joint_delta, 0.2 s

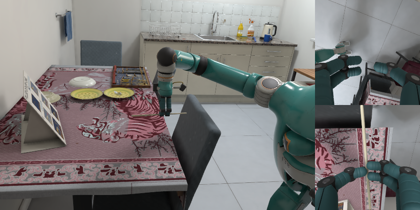R joints 90 90 -44 98 -80 105 141, 484 -389 242, -1 0 -100, 32 95 0, 0, tips 0 -10 130, 12 7 130, -12 7 131. L joints 117 83 -62 114 -67 103 57, 429 242 289, 0 0 -100, 100 -9 0, 21, tips 0 20 130, 12 -18 130, -12 -18 130. Torso joints 397. Base. Camera 992 454 690, -46 -80 -38, -88 47 6

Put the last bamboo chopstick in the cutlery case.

R499502500501501499499500t500502498i500498499m500498499 L501499500501500500502501t500501500i500500500m500500500 B496490499
